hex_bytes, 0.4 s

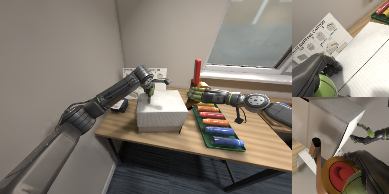R 320 330 460, -1 25 97, -99 16 -5, 96, tips 16 -8 123, 23 112 121, 5 108 125, -11 105 123, -28 101 104. L 27 367 469, 1 100 2, -21 2 -98, 62, tips 14 -9 125, 21 -86 125, 4 -86 127, -13 -86 122, -28 -88 109. Base. Head -5 38. Camera 618, 0 61 79, 100 0 0

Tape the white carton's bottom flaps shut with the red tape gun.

7D89938468008008001468147FC7FF8008008008008008008008008008008008008018047FD80080080059880580B7F38008008007FF80A7F38008008008008008008037FC801800800
